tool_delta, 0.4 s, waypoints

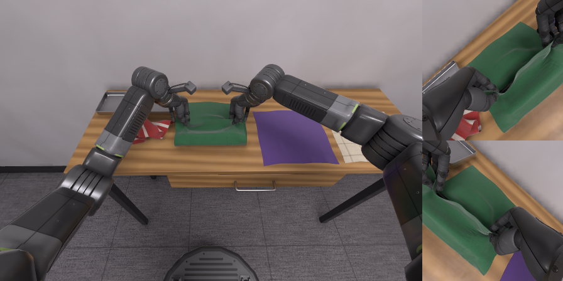R 84 504 468, -12 96 -26, -23 22 95, 0, tips 16 50 117, 22 58 128, 4 53 126, -13 51 122, -28 53 110. L -96 504 468, 13 96 -26, -22 -22 -95, 0, tips 17 -48 121, 22 -58 128, 4 -52 126, -12 -51 122, -28 -53 110. Base. Head 0 50. Camera 1379, 0 79 61, 100 0 0

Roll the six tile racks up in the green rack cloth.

R497506511505499500500t504517490i499489497m501497499r500500500l500500500 L497495510494500500500t503488494i499510497m500502499r500500500l500500500 B500500500 E504498
